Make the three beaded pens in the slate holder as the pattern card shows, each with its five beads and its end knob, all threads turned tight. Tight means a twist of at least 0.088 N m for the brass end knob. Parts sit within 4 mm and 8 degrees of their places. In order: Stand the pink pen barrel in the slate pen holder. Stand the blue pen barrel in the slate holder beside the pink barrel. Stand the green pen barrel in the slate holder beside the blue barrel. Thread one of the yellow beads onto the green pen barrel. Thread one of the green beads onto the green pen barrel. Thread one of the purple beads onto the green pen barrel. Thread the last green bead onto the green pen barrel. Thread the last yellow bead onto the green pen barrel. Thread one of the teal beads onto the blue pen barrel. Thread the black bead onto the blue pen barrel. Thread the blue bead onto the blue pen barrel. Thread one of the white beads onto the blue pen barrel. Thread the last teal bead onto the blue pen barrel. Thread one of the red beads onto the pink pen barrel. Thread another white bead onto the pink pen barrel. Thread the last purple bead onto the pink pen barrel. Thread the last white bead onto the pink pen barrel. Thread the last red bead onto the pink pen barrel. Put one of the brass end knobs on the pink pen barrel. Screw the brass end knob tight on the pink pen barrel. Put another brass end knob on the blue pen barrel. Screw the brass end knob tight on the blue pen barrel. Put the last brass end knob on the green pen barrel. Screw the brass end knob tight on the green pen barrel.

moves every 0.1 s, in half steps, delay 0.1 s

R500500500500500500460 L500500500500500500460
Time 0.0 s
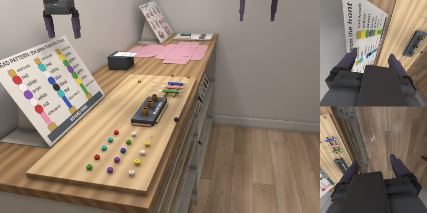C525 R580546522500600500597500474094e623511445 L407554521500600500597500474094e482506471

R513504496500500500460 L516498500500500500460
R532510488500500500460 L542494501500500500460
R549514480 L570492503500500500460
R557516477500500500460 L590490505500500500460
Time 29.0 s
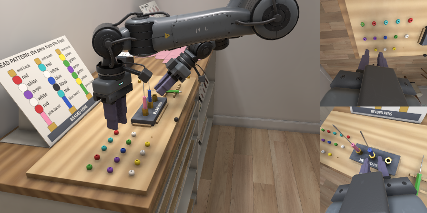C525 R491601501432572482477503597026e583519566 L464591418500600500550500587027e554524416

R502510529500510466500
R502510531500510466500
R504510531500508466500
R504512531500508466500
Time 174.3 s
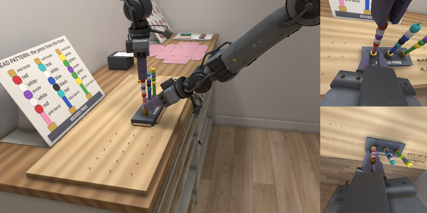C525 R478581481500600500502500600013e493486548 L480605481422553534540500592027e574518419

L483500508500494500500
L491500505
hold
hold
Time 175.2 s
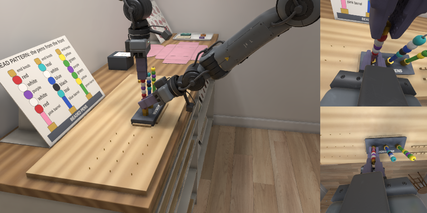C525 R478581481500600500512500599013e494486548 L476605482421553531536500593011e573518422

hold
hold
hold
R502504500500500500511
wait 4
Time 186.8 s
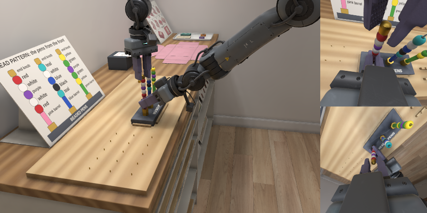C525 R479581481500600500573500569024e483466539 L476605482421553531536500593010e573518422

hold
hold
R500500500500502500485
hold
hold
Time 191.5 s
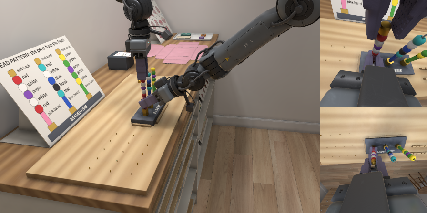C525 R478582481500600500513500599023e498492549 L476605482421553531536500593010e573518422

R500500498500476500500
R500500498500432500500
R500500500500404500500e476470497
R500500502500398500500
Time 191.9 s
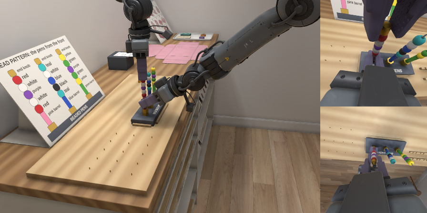C525 R478582481500600500479500598023e495489548 L476605482421553531536500593010e573518422

R500500500500398500500
R502500500500396500500e479466491
R500500500500396500500
R498498500500396500500
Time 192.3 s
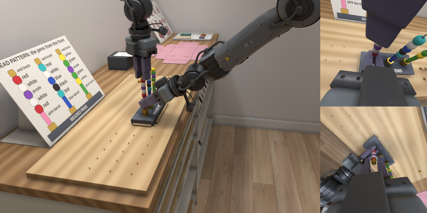C525 R479582481500600500415500553023e490481547 L476605482421553531536500593010e573518422

R500500500500396500500
R500500500500396500500e480462483
R502500500500396500500
R500498500500398500500
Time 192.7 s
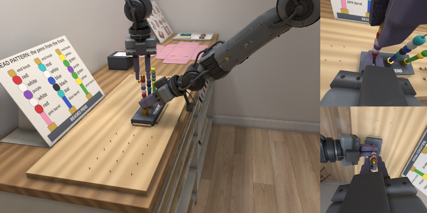C525 R478582481500600500403500475023e486474544 L476605482421553531536500593010e573518422

R500500500500396500500
R500500500500396500500e485460474
R500500500500396500500e490472481
R500500500500398500500e497490494
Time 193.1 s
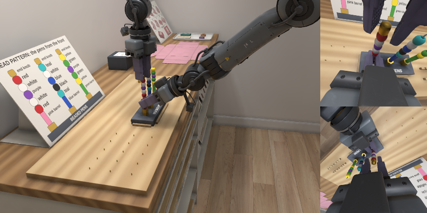C525 R478582481500600500451500413023e483466539 L476605482421553531536500593010e573518422

R500500500500398500500e498498498
R500500500500396500500e500500500
R500500500500396500500e501502504
R500500500500396500500e500500500
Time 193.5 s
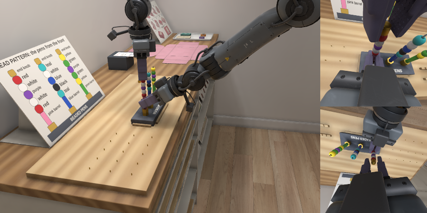C525 R479582481500600500528500404023e483466539 L476605482421553531536500593010e573518422

R500500500500396500500e500500500
R500500500500396500500e500500502
R500500502500396500500e500500502
R500500500500396500500e500498502
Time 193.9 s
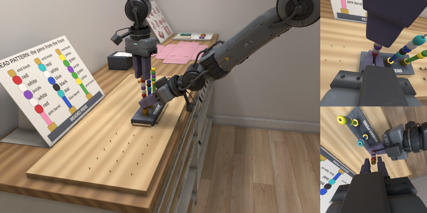C525 R478582481500600500589500454023e483466539 L476605482421553531536500593010e573518422

R500500500500396500500e500498500
R500500500500396500500e500500500
R500500500500396500500e500500500
R500500500500398500500e497490492
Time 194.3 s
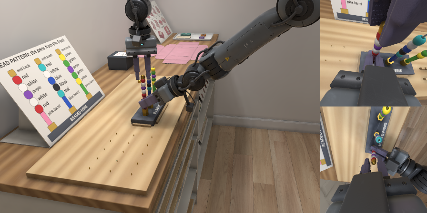C525 R478582481500600500595500532023e483466539 L476605482421553531536500593010e573518422

R500500500500420500500
R500500498500462500500
hold
hold
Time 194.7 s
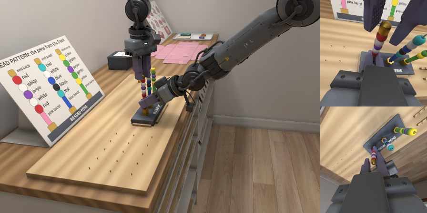C525 R478582481500600500570500572023e482463537 L476605482421553531536500593010e573518422

R500500500500502500485
hold
hold
hold
hold
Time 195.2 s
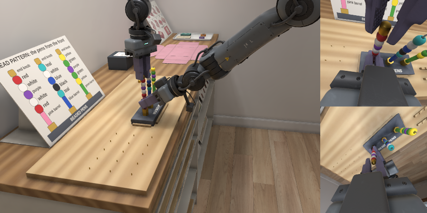C525 R478582481500600500570500571013e482463537 L476605482421553531536500593010e573518422

hold
R500500500500524500495
R500500500500566500504
R500500500498594500500
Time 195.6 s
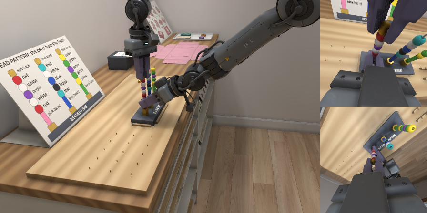C525 R478582481500600500585500552012e483466539 L476605482421553531536500593010e573518422

R500500500498602500500
R500500500500604500500
R500500500500604500500
R500500500500604500500
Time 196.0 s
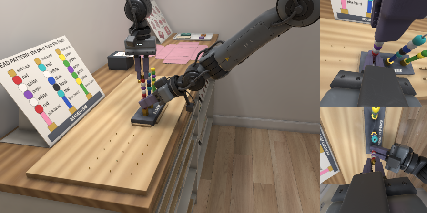C525 R478582481500600500597500475012e487474544 L476605482421553531536500593010e573518422

R500500500500604500500
R500500500500602500500
R500500500500602500500
R500500500500604500500
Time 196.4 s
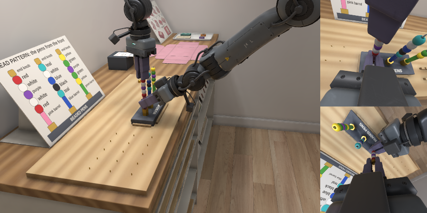C525 R478582481500600500550500413012e491482547 L476605482421553531536500593010e573518422

R500500500500604500500
R500500500500604500500
R500500500500604500500e512516504
R500500500500604500500e504508501
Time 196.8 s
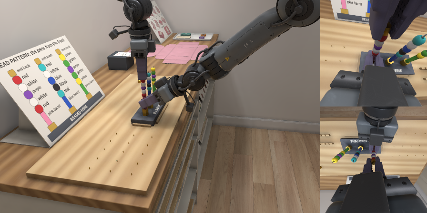C525 R478582481500600500471500404012e495488548 L476605482421553531536500593010e573518422

R500500500500604500500e500502500
R502500498500602500500e500500500
R500500498500602500500e502502500
R500500498500604500500e500498500
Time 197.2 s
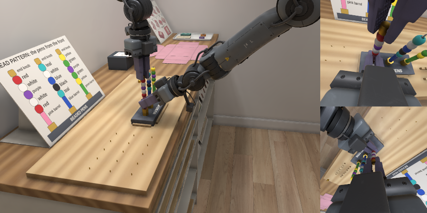C525 R478582481500600500411500454012e495489548 L476605482421553531536500593010e573518422

R500500500500604500500e502502500
R500500500500604500500e500500502
R500500500500604500500e496494501
R500500500500604500500e500500502
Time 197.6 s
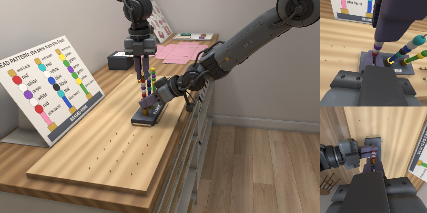C525 R478582481500600500405500532012e495488548 L476605482421553531536500593010e573518422

R500500498500604500500e502500502
R500500500500604500500e500500502
R500500500500604500500e502502502
R500500500500604500500
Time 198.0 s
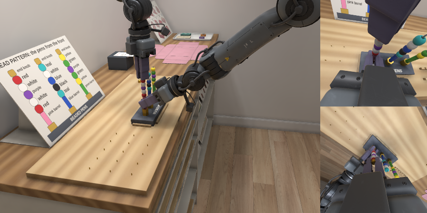C525 R478582481501600500457500590012e495489548 L476605482421553531536500593010e573518422

R500500500500604500500
R500500500500580500500
R500500500500536502500
hold
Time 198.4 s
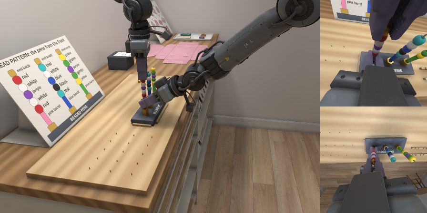C525 R478582481500600500512500599012e499493549 L476605482421553531536500593010e573518422

R500500500500502500500
hold
hold
R500500500500498500511
hold
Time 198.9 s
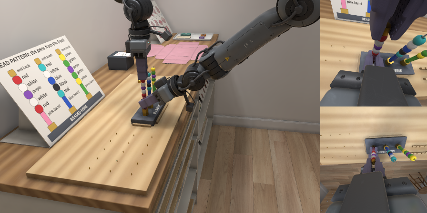C525 R478582481500600500513500599012e499493549 L476605482421553531536500593010e573518422

hold
hold
hold
hold
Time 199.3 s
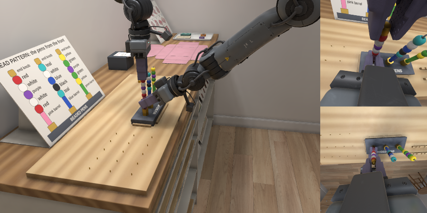C525 R478582481500600500512500599023e499493549 L476605482421553531536500593010e573518422

R500500500500476500500e490488499
R500500498500434500500
R500498498500406500500
R502498500500398500500
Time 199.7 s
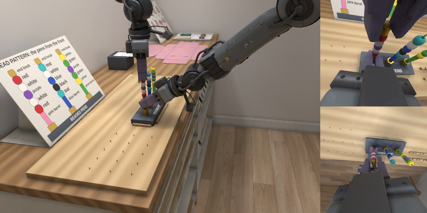C525 R478582481500600500479500598023e496490549 L476605482421553531536500593010e573518422

R500500502500396500500e476466495
R500500500500396500500
R500500500500396500500
R502500500500396500500
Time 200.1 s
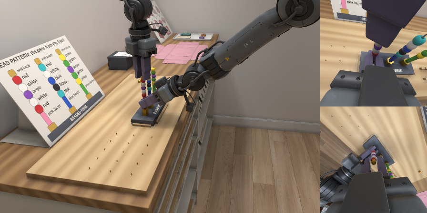C525 R478582481500600500415500553023e491483547 L476605482421553531536500593010e573518422

R500500500500396500500e480464485
R500500500500396500500
R500498500500396500500
R500500500500396500500e482464480
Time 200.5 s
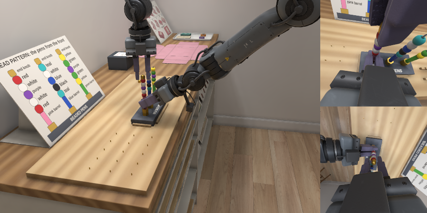C525 R479582481500600500403500475023e487475544 L476605482421553531536500593010e573518422

R498500500500396500500
R500500500500398500500
R500500500500396500500
R500498500500396500500e493482489
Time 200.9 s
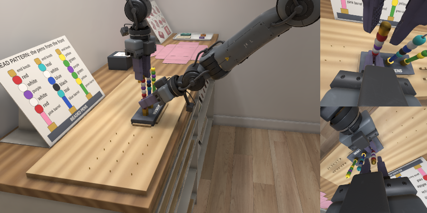C525 R479582481500600500451500413023e484467540 L476605482421553531536500593010e573518422

R500498500500398500500e498496498
R500500500500398500500e498496498
R500500500500396500500e500500500
R500500500500396500500e502502502
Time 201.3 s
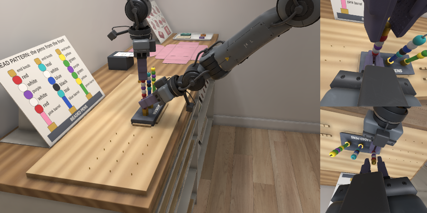C525 R478582481500600500528500404023e483466539 L476605482421553531536500593010e573518422

R500502500500396500500e502502502
R500500500500396500500e500502502
R500500500500396500500e500500502
R500500500500396500500e500498500
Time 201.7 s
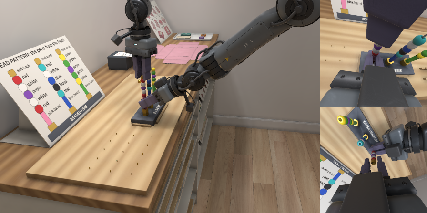C525 R479582481500600500589500454023e483466539 L476605482421553531536500593010e573518422

R500500500500396500500e500498500
R500500500500396500500e500502502
R500500500500396500500e500500502
R500500500500396500500e499496496
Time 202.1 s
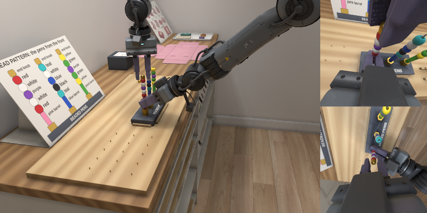C525 R478582481500600500595500532023e483466539 L476605482421553531536500593010e573518422

R500500500500420500500
R500500500500464500500
hold
hold
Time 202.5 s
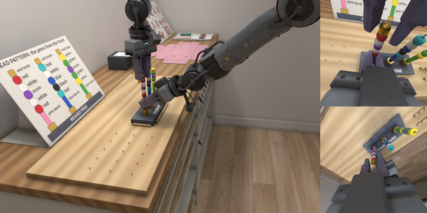C525 R478582481500600500570500571023e483464538 L476605482421553531536500593010e573518422

R502500500500500500485
hold
R500500500
hold
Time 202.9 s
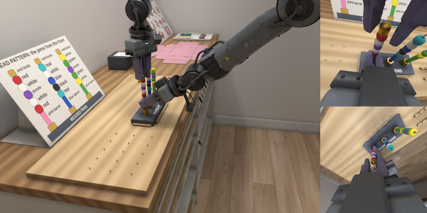C525 R479582481500600500570500571014e483464538 L476605482421553531536500593010e573518422

hold
hold
R500500500500524500495
R500500500500566500504
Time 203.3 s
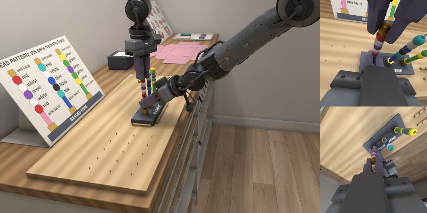C525 R478582481500600500575500566013e483465539 L476605482421553531536500593010e573518422

R500500500500594500500
R500500500500604500500
R500500500498604500500
R500500500498604500500
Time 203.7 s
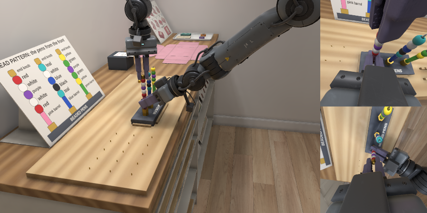C525 R478582481500600500600500495013e486473544 L476605482421553531536500593010e573518422

R500500500500604500500
R500500498500604500500
R500500500500604500500
R500500500500602500500
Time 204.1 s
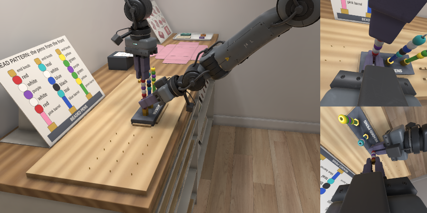C525 R478582481500600500565500424013e490481547 L476605482421553531536500593010e573518422

R500500500500602500500
R500500500500604500500
R500500500500604500500
R500500500500604500500e510514501
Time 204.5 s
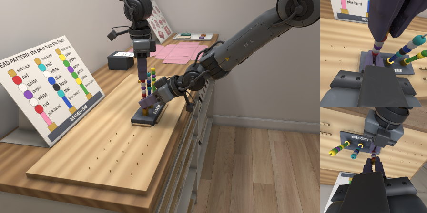C525 R478582481500600500491500400013e495489549 L476605482421553531536500593010e573518422

R500500500500604500500e500500500
R500500500500604500500e498498500
R500500498500604500500e496496498
R500500498500602500500e498498498
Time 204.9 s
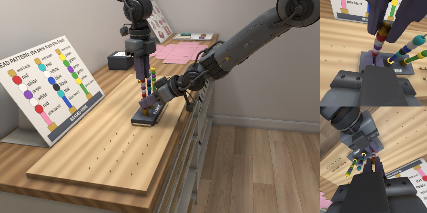C525 R478582482500600500422500437013e495488548 L476605482421553531536500593010e573518422

R500500498500604500500e502502500
R500500500500604500500e500500502
R500500500500604500500e502502502
R500500500500604500500e502500502
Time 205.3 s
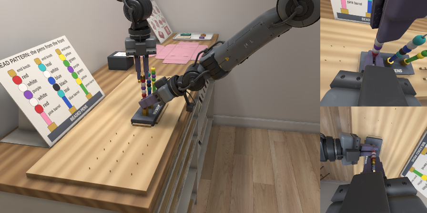C525 R478582481500600500401500512013e495489548 L476605482421553531536500593010e573518422

R500500500500604500500e502500502
R500500500500604500500e502504502
R500500500500604502500e500500502
R500500500500604502500e504504502
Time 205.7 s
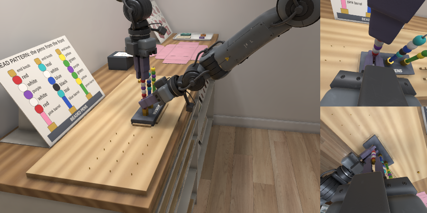C525 R479582481500600500440500580013e495489549 L476605482421553531536500593010e573518422

R500500500500604500500
R500500500500604500500
R500500500500580500500
R500500500500536500500
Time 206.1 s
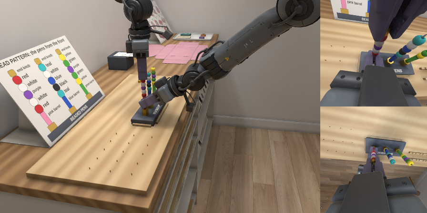C525 R479582481500600500509500600013e499494549 L476605482421553531536500593010e573518422

R500500500500508500500
hold
hold
R500500500500500500511
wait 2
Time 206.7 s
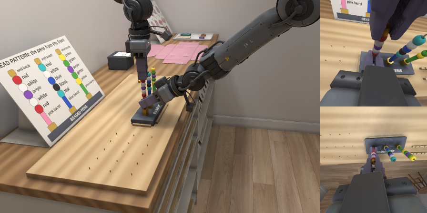C525 R479582481500600500513500599013e499494549 L476605482421553531536500593010e573518422

hold
hold
hold
R500500498500476500500
R500500498500434500500e482478500
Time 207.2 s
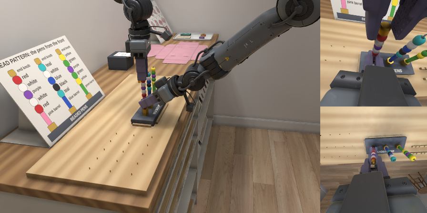C525 R479582482500600500510500599024e499494549 L476605482421553531536500593010e573518422

R500500500500404500500
R500500502500396500500
R500500500500396500500
R500500498500396500500e477464493
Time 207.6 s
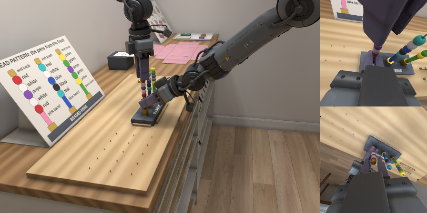C525 R478582481500600500442500582024e494487548 L476605482421553531536500593010e573518422

R500498500500398500500
R500498500500398500500
R502500500500396498500
R500500500500396500500e480464485
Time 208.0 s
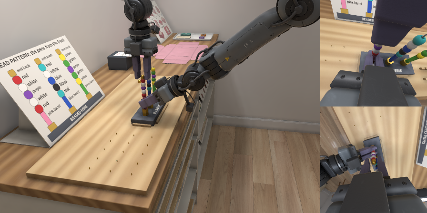C525 R479582481500600500401500515024e490480546 L476605482421553531536500593010e573518422

R500500500500396500500
R500500500500396500500
R500500500500396500500
R500500500500396500500e483460476
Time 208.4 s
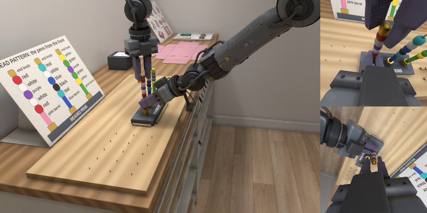C525 R479582481500600500421500439024e486472543 L476605482421553531536500593010e573518422

R500500500500396500500
R500498500500398500500e492476487
R500498500500398500500e498494498
R500500500500396500500e499496496
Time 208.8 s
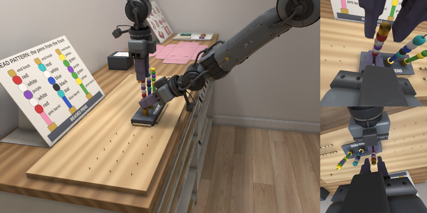C525 R479582481500600500489500401024e483466539 L476605482421553531536500593010e573518422

R500500500500396500500e500500500
R500500500500396500500e501504504
R500500502500398500500e500500502
R500500500500396500500e498496498
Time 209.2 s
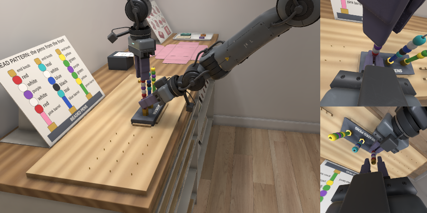C525 R479582481500600500564500423024e483466539 L476605482421553531536500593010e573518422

R500500500500396500500e500500500
R500500500500396500500e501502504
R500500500500396500500e500500500
R500500500500396500500e499498496
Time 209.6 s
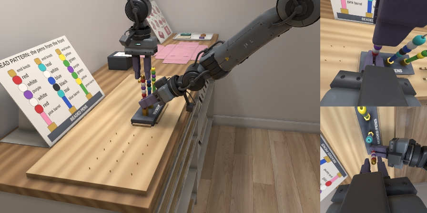C525 R478582481500600500600500493024e483466539 L476605482421553531536500593010e573518422

R500500500500396500500e499498496
R500500500500396500500e500500500
R500500500500420500500e501504504
R500500500500464500500
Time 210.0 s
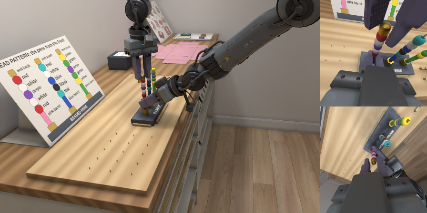C525 R478582481500600500576500565024e483466539 L476605482421553531536500593010e573518422

hold
hold
R500500500500500500476
hold
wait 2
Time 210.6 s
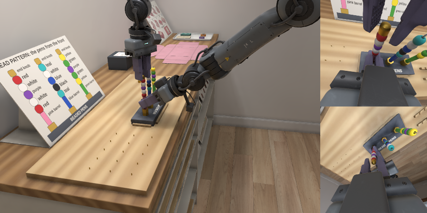C525 R478582481500600500570500571023e483466539 L476605482421553531536500593010e573518422

hold
hold
R500500500500524500500
R500500500500566500500
